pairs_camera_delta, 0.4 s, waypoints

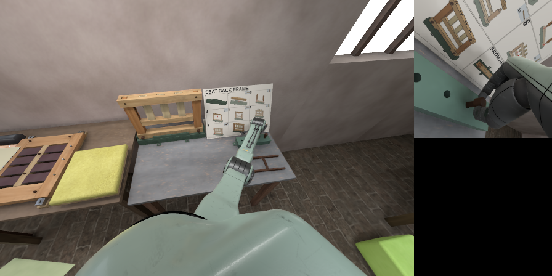R 374 -23 1004, 42 62 66, 11 -76 64, 4, tips 19 40 148, 21 75 150, 8 53 86, -13 48 76. Base. Head -40 50. Camera 833, 0 -64 -77

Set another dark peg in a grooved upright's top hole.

position x=-1 y=-13 z=-15 grip=-4 thumb thumb_x=+2 thumb_y=+14 thumb_z=-4 index index_x=+3 index_y=-15 index_z=-5 middle middle_x=+0 middle_y=+0 middle_z=-6 ring ring_x=+0 ring_y=+1 ring_z=-5 | base forward=+0 left=+0 turn_left=+0.0 | head pan=+0.1 tilt=+0.0
